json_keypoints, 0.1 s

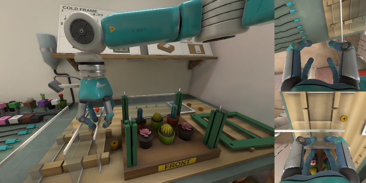R 412 31 951, 0 0 -100, 69 -73 0, 29, tips 0 -21 123, 21 0 123, 0 22 123, -21 0 123. L 338 250 1041, 0 0 -100, 48 -88 0, 61, tips 0 38 123, 37 0 123, 0 -37 123, -37 0 123. Base. Camera 168 -21 1109, 93 -22 -29, -23 -97 0
{"right": {"points": [412.5, 30.2, 1071.4, 395.5, 48.4, 951.4, 429.2, 12.8, 951.3], "thumb": [0.0, -20.9, 123.1], "index": [21.2, 0.0, 122.9], "middle": [0.0, 21.5, 123.4], "ring": [-21.0, 0.0, 123.2]}, "left": {"points": [338.2, 250.6, 1160.8, 357.4, 214.8, 1040.8, 318.4, 286.1, 1040.8], "thumb": [0.0, 37.6, 123.1], "index": [37.4, 0.0, 123.5], "middle": [0.0, -37.1, 123.3], "ring": [-37.0, 0.0, 123.1]}, "base": [0.0, 0.0, 0.000]}

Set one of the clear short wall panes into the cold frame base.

{"right": {"points": [413.0, 31.6, 1070.6, 395.5, 48.6, 950.6, 429.5, 13.3, 950.6], "thumb": [0.0, -21.7, 122.3], "index": [21.9, 0.0, 123.2], "middle": [0.0, 21.8, 122.7], "ring": [-21.3, 0.0, 123.3]}, "left": {"points": [337.9, 250.5, 1161.0, 357.3, 214.4, 1041.0, 318.1, 286.2, 1041.0], "thumb": [0.0, 38.5, 123.1], "index": [38.5, 0.0, 123.4], "middle": [0.0, -38.1, 123.2], "ring": [-38.1, 0.0, 123.0]}}
